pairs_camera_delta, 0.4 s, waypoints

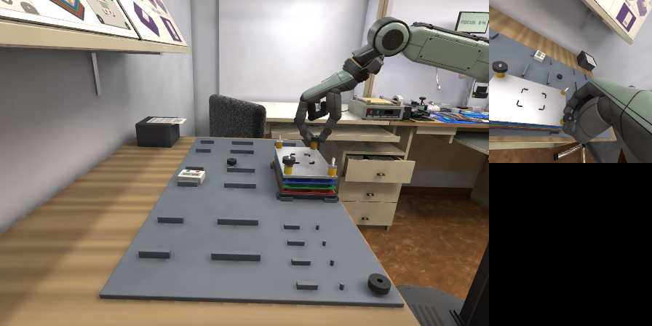R 180 -69 712, -2 94 35, -90 -17 39, 13, tips 18 40 148, 31 73 149, 8 72 149, -14 52 67. Base. Camera 281, 3 -93 -36

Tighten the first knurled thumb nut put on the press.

position x=+0 y=+0 z=+0 rotation rx=-0.3 ry=+25.5 rz=+9.2 grip=-13 thumb thumb_x=+8 thumb_y=+35 thumb_z=-15 index index_x=-3 index_y=-16 index_z=-6 middle middle_x=-1 middle_y=-17 middle_z=-8 ring ring_x=+0 ring_y=+0 ring_z=+0
